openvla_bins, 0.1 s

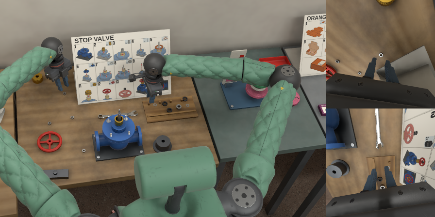R -54 -46 1999, -10 61 79, -36 -76 55, 23. L -435 -99 2056, 7 71 70, 63 -58 52, 25. Base. Camera 2437, 10 -61 -79

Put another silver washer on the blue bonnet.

133 127 139 126 134 137 53 128 128 128 128 128 128 58 128 128 128
